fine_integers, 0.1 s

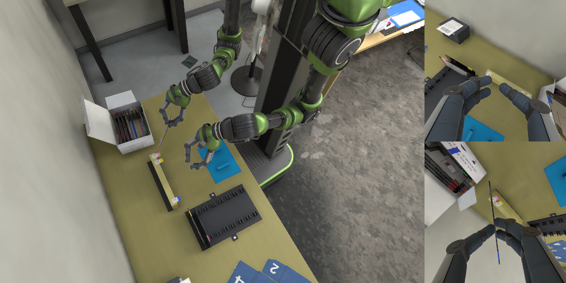R 502 -26 1036, 56 16 -81, -66 67 -32, 0, tips 0 -8 145, 12 6 146, -12 7 146. L 520 175 1058, 70 9 -71, 29 -94 16, 12, tips 0 15 145, 12 -14 146, -12 -14 146. Base. Camera 673 537 1963, -25 -38 -89, -84 55 0
50174,-2553,103572,-10626,22933,-1250,0,0,-761,14451,1151,643,14611,-1152,678,14613,52012,17538,105844,28198,5157,11853,1207,0,1510,14498,1151,-1411,14636,-1152,-1402,14647,0,0,0

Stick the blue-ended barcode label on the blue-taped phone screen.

50707,-3515,103963,-10873,23663,704,0,0,707,13706,1152,-577,14037,-1151,-550,14031,52268,18940,104550,29206,2805,13777,1211,0,1454,14526,1151,-1447,14649,-1151,-1437,14659,-1,-17,-2
